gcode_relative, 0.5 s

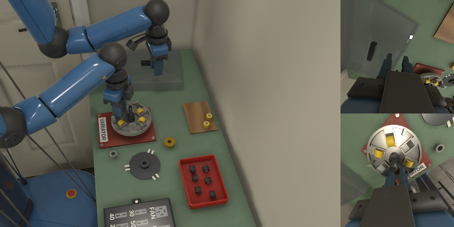R 363 148 68, 0 0 -100, -17 -99 0, 14. L 445 338 91, 0 0 -100, 45 -89 0, 29. Base. Camera 603 -538 908, -7 64 -76, 99 16 3

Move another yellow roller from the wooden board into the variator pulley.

T1 G91 G1 X-0.1 Y-0.3 Z8.3 A0.0 B0.0 C0.0 S28.7
